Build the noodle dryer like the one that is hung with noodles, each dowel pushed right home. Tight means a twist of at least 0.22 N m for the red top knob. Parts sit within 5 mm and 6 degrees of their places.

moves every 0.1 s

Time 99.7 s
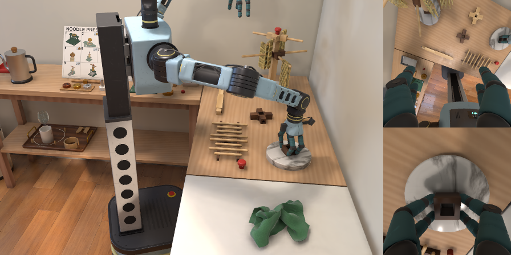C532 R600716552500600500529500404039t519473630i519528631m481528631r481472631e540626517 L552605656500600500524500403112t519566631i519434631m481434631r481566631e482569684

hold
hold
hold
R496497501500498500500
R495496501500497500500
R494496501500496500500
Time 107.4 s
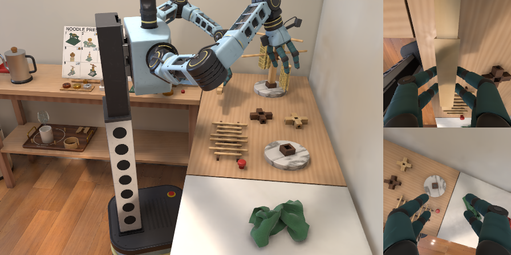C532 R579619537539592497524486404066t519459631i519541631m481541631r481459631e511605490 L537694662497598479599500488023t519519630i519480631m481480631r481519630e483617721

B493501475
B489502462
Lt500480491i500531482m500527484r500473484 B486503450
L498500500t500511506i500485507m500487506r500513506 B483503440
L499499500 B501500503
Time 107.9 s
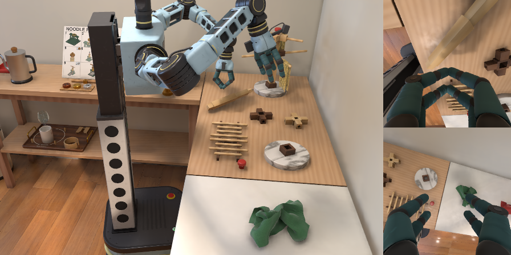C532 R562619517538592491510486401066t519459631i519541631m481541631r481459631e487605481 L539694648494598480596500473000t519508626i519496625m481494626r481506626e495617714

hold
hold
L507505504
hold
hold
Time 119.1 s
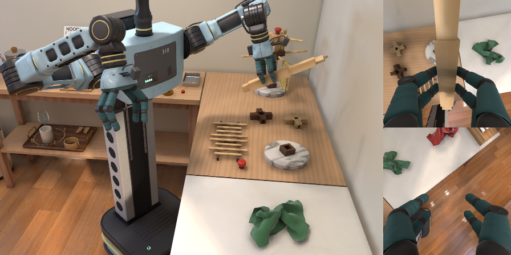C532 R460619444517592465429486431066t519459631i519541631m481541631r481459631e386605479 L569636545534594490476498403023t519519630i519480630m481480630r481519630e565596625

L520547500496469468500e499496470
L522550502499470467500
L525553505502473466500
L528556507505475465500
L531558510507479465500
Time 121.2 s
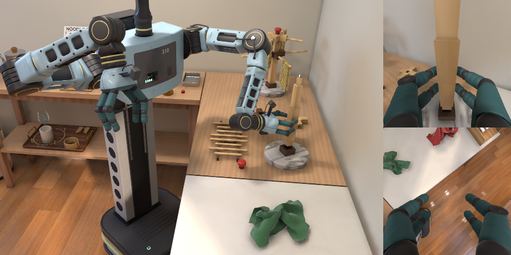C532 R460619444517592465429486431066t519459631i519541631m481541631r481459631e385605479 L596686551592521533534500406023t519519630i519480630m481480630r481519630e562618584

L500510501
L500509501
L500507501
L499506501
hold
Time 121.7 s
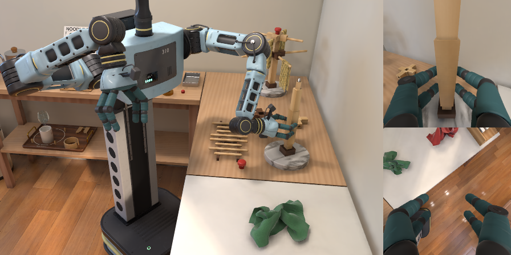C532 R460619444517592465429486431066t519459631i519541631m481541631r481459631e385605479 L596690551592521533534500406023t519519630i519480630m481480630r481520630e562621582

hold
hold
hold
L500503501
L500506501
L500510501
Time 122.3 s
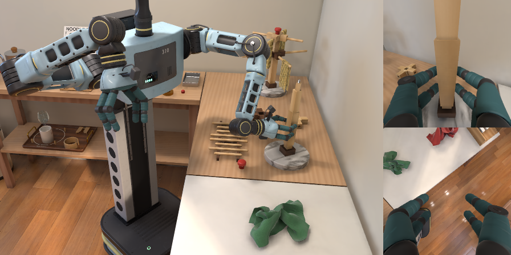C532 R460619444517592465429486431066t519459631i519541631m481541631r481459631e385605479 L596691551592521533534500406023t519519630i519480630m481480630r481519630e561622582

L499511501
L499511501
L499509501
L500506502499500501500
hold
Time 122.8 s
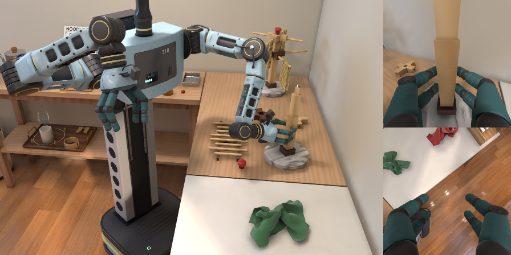C532 R460619443517592465429486431066t519459631i519541631m481541631r481459631e385605479 L596695551592522533534500406023t519519630i519480630m481480630r481520630e561625581

hold
hold
hold
L499501501500499500500t500483494i500530485m500530485r500472487
L498500500t500494498i500511496m500511496r500490496
L490498497t500501500i500499500m500499500r500501500
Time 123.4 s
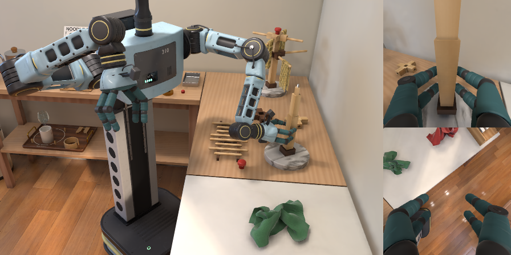C532 R460619444517592465429486431066t519459631i519541631m481541631r481459631e385605479 L596695551592522534534500406025t519520630i519479630m481480630r481520630e561625581

L481496494t500503500i500497500m500497500r500503500
L475496490499499504500t500505500i500495500m500495500r500505500
L473498487498498509500t500502500i500498500m500498500r500502500
L469506483495495521500t500508500i500492500m500492500r500508500
L465514481491493533500t500519501i500481501m500481501r500519501
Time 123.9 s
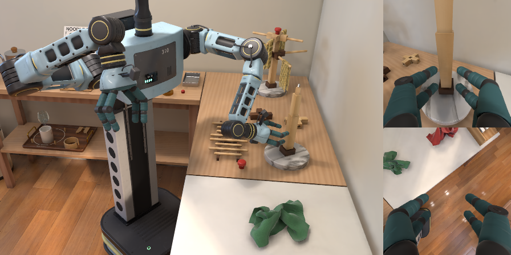C532 R460619443517592465429486431066t519459631i519541631m481541631r481459631e385605479 L585696546587535536537502407037t519527630i519473631m481473631r481526630e559625579

L462520489486487543500t500531501i500469501m500469501r500531501e512494520
L463521504482481548500t500534501i500465501m500464501r500536501
L468517527479474548500i500473499m500473499r500528499
L475513546477470544500t500514499
L485508564476467537500r500507499
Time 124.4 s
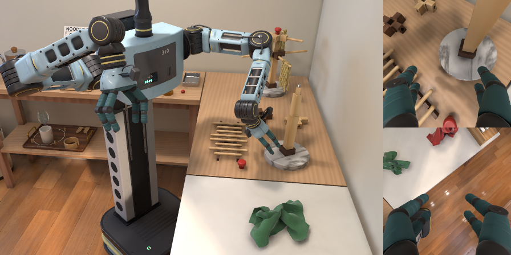C532 R460619443517592465429486431066t519459631i519541631m481541631r481459631e386605479 L571705553535586537560510421112t519565632i519436631m481436631r481564631e568624595

L493504575477465531500m500497499
L499501582477465524500
L504500586478466520500i500499500m500499500
L508500588479468515500
L511499588480469511500
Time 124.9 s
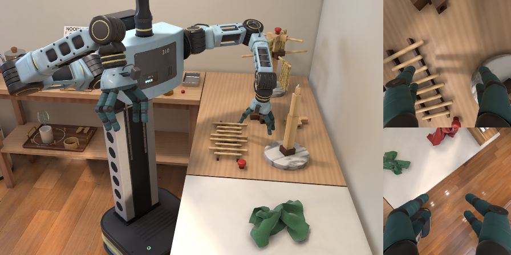C532 R460619444517592465429486431066t519459631i519541631m481541631r481459631e386605479 L571705586493599512587512453112t519566631i519434631m481434631r481566631e566626646

L514499589481470507500
L516499588483472504500
L518499588484473502500e417511562
L520499586485475499500e421513545
L520500581487477497500e431512531
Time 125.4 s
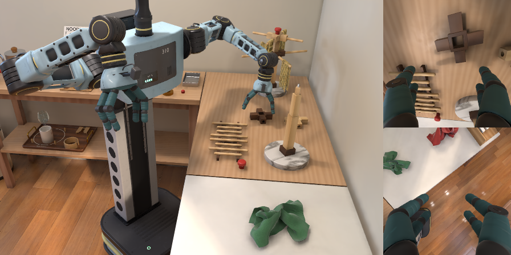C532 R460619444517592465429486431066t519459631i519541631m481541631r481459631e386605479 L579705620490598483599508487112t519566631i519434631m481434631r481566631e533631679

L519502572489479495500e443510520
L514504554492484494500e460508511
L509507535495489494500e474505506
L505507518498494496500e486503503
L502507508e494503501
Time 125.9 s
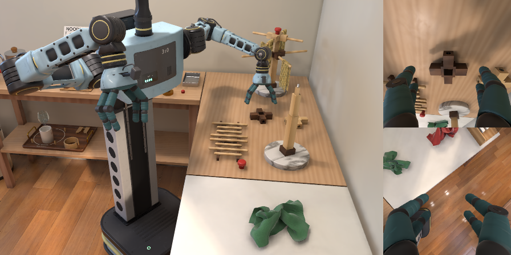C532 R460619444517592465429486431066t519459631i519541631m481541631r481459631e386605479 L584707638501596472600501505112t519566631i519434631m481434631r481566631e517635685

Le499502500
hold
hold
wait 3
L499500500
L499500499
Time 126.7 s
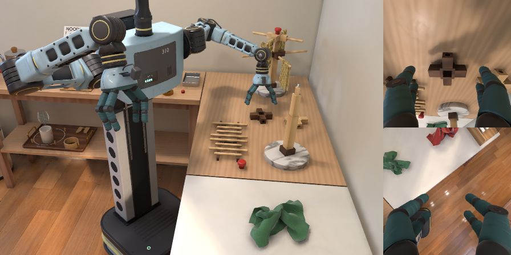C532 R460619444517592465429486431066t519459631i519541631m481541631r481459631e386605479 L584708638501596472600501506112t519566631i519434631m481434631r481566631e517635685

hold
hold
hold
L499507499
L499516497500500499500
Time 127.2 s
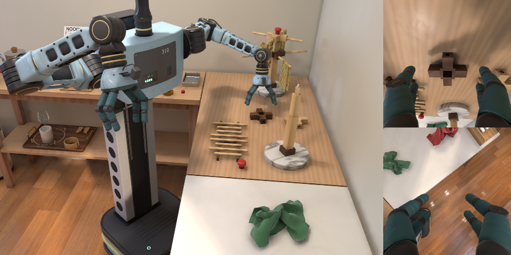C532 R460619444517592465429486431066t519459631i519541631m481541631r481459631e386605479 L584709638501596472600501506112t519566631i519434631m481434631r481566631e517635685

L499524497
L500528498
L500526499e508506497
L499523500
L499516500
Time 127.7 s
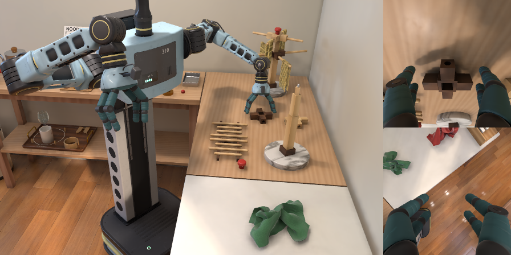C532 R460619444517592465429486431066t519459631i519541631m481541631r481459631e386604479 L584719637501596472600500505112t519566631i519434631m481434631r481566631e520636684

L499510501500499499500t500494500i500506500m500506500r500494500
Lt500488500i500512500m500512500r500488500
Li500512500m500512500
L499500500500500500500t500489500i500511500m500511500r500490500
Lt500489500i500511500m500498500r500502500
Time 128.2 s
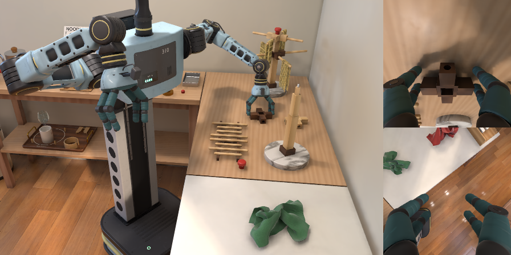C532 R460619444517592465429486431066t519459631i519541631m481541631r481459631e386604479 L584721637502596472600500506089t519552631i519447631m481442630r481559630e521637683

Lt500489500i500511500
Lt500489500i500511500
Lt500489500i500511500
Lt500489499i500511499
Lt500489499i500511499
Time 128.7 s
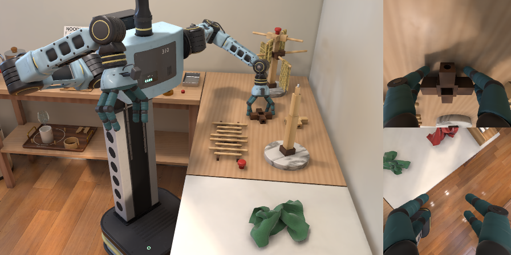C532 R460619444517592465429486431066t519459631i519541631m481541631r481459631e386604479 L584721637502596472600500506057t519535631i519462631m481439631r481561631e521637683

Lt500488500i500512500
Lt500488500i500512500
Lt500488500i500512500
Lt500489500i500512500
Lt500495500i500511500
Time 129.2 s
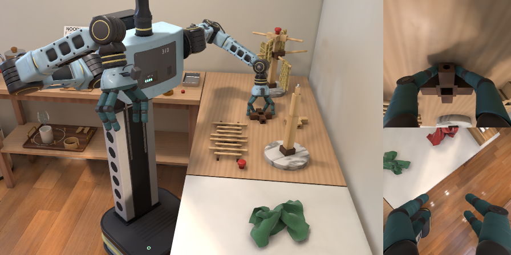C532 R460619444517592465429486431066t519459631i519541631m481541631r481459631e386604479 L584721637502596472600500506024t519519631i519479631m481439631r481561631e521637683

Lt500496500i500505500
Lt500495498i500507498m500510502r500491502
Lt500484493i500522490m500529503r500472503
Lt500475487i500535480m500545499r500455500
L500495501t500474486i500538477m500549497r500451498
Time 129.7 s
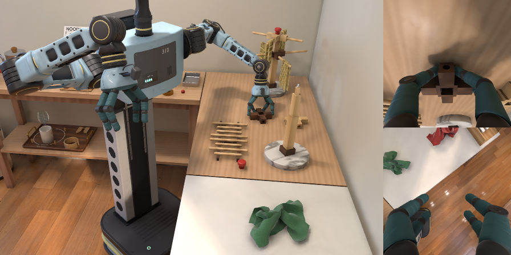C532 R460619444517592465429486431066t519459631i519541631m481541631r481459631e386604479 L584721637502596472600500506019t519517630i519481631m481443631r481557632e521637683

L499486501
L501479500499500504500t500475487
L504478498497501512500
L514476492496503522500e541498486
L529470482495507530500e571496469
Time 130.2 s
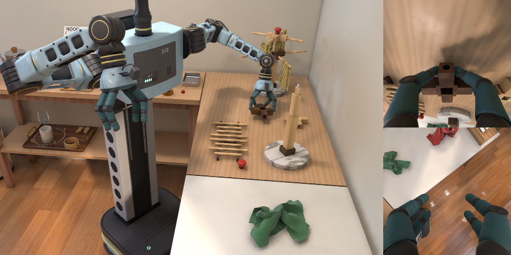C532 R460619444517592465429486431066t519459631i519541631m481541631r481459631e386604479 L586713636487594470599515504019t519516630i519481631m481443631r481557632e525636682

L544460472496509531500e589485452
L554450463497509527500e592473437
L555443457500507518500e577471432
L550437454503504510500
L541432454506500501500
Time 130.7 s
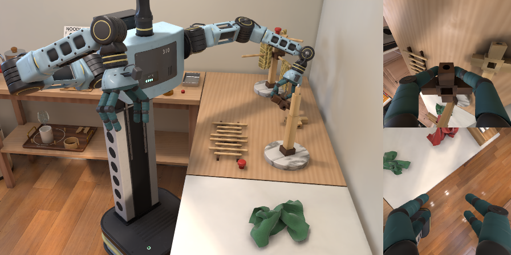C532 R461619444517592465429486431066t519459631i519541631m481541631r481459631e386605479 L606692621455585471589545494019t519516630i519481631m481443631r481557632e558627660

L530427455508495495500
L519424456508491489500
L509422456508487485500
L499423455507485482500t500476488r500454497
L490424452506483480500
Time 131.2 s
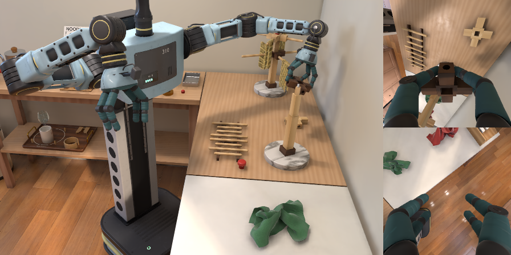C532 R460619444517592465429486431066t519459631i519541631m481541631r481459631e386605479 L613662602474594477595529512019t519516630i519481631m481443632r481557632e562620653

L482428449504483480500
L475432445502484481500
L470439440500486484500e503478488
L467447435498489486500
L467459433497492489500
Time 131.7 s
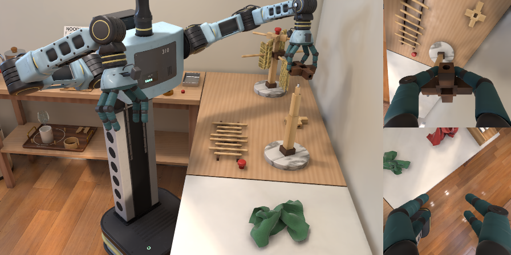C532 R460619444517592465429486431066t519459631i519541631m481541631r481459631e386605479 L603636577503597477595504532019t519516630i519481631m481443631r481557632e562613650

L468473433496496492500
L474490444497499495500
L483505462
L491512480
L497512492
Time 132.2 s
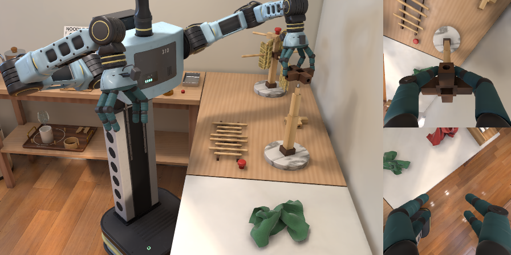C532 R460619443517592465429486431066t519459631i519541631m481541631r481459631e386605479 L595634559510596475594499534019t519516630i519481631m481443631r481557632e565606641

L499508498
L499504500499500500500
L499502501
hold
hold
Lt500477489m500547497r500455498
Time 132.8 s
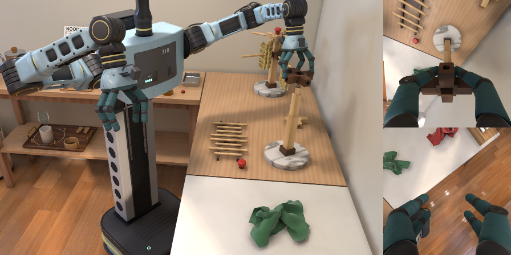C532 R460619444517592465429486431066t519459631i519541631m481541631r481459631e386605479 L595636559510596474594500534019t519516630i519481631m481443631r481557632e565607641

hold
hold
hold
L499499502
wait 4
L501502500498502499500
L502505500497503499500
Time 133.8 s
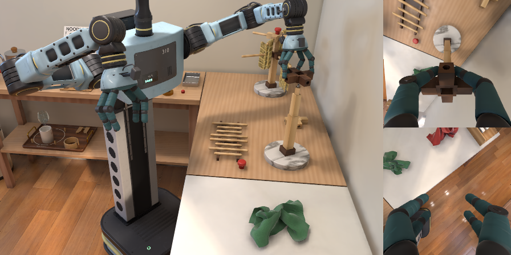C532 R460619444517592465429486431066t519459631i519541631m481541631r481459631e386605479 L595636559510596474594500534019t519516630i519481631m481443631r481557632e565608642

L502512500497503499500
L500518500
L500525501
L499528501
L499529501
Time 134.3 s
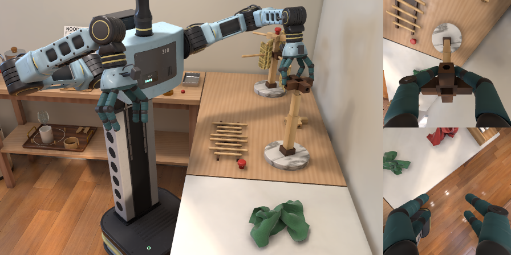C532 R460619444517592465429486431066t519459631i519541631m481541631r481459631e386605479 L596643558510595471595500531019t519516630i519481631m481443631r481557632e565611644

L499528501e499505505
L499528501
L499528501
L499532501
L499535501
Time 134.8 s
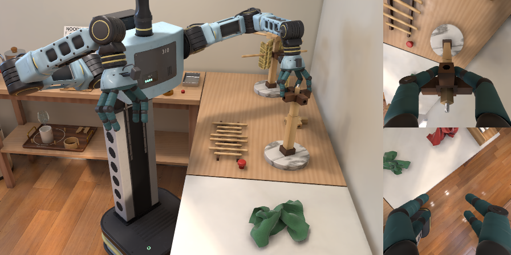C532 R460619444517592465429486431066t519459631i519541631m481541631r481459631e386605479 L596656558510595471595500531019t519516630i519481631m481443631r481557632e565614646

L499536501t500477490i500537478m500546498r500456498
L499533501
L499527501
L499521501
L499515501
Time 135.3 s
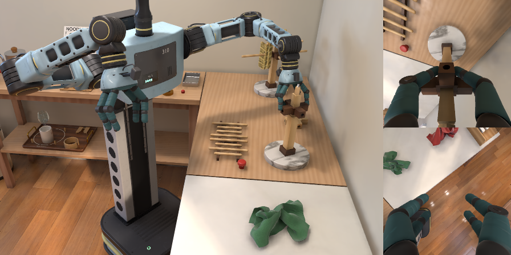C532 R460619444517592465429486431066t519459631i519541631m481541631r481459631e386605479 L596669558510595471595500531019t519517630i519481631m481443632r481557632e565617647

L499509501
L499505501
hold
hold
Lt500483493i500529486m500535501r500467501
L500498501t500494498i500511497m500512502r500489502
